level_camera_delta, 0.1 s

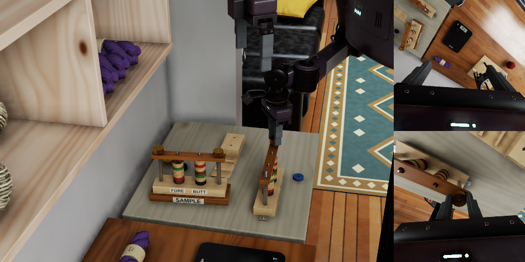R 195 874 1438, 0 100 0, -29 0 96, 27. L 91 428 1022, 0 100 0, 30 0 -95, 110. Base. Camera 1014, -2 50 86, 100 4 0

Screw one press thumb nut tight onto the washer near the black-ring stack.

R500500500500500500515 L500500500 B500500500
